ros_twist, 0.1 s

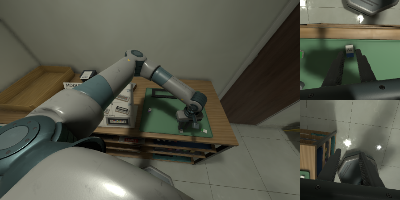R 405 -498 240, 0 1 -100, -94 -35 0, 44. L 472 -20 53, 0 1 -100, -52 86 1, 29. Base. Head 27 50. Camera 124 31 668, 57 29 -77, 45 -89 0

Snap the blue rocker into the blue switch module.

right_twist: {linear: {x: 0.000, y: 0.000, z: 0.000}, angular: {x: 0.00, y: 0.00, z: 0.00}}
right_gripper: {position: 0.044}
left_twist: {linear: {x: -0.004, y: 0.002, z: -0.005}, angular: {x: 0.00, y: 0.00, z: 0.00}}
left_gripper: {position: 0.029}
cmd_vel: {linear: {x: 0.000, y: 0.000}, angular: {z: 0.00}}
head: {pan: 0.00, tilt: 0.00}
